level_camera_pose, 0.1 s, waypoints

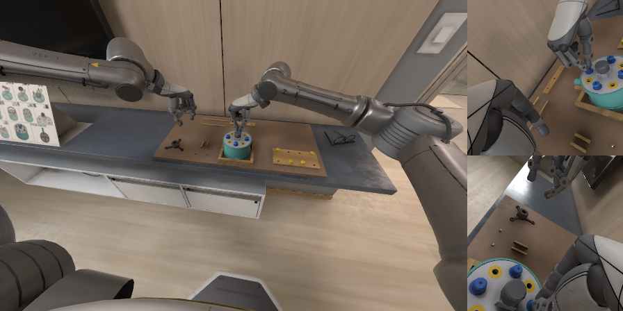R 22 371 527, -1 100 1, -92 -1 40, 0, tips 18 44 134, 18 55 135, 7 47 74, -11 44 66. L -173 312 496, 0 100 0, -64 0 -76, 19, tips 14 -26 134, 16 -75 135, 7 -47 80, -11 -43 72. Base. Head 9 45. Camera 482, 0 71 70, 100 0 0
R505593382499600501408499540000t500500500i500500500m500500500r500500500 L457578374500600500436500424019t500500500i500500500m500500500r500500500 B500500500 E500500

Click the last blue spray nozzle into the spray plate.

R506593382499600500409499540000t499499499i500501499m500500501r500500501 L457578374500600500435500424019t500500499i500499500 E501500
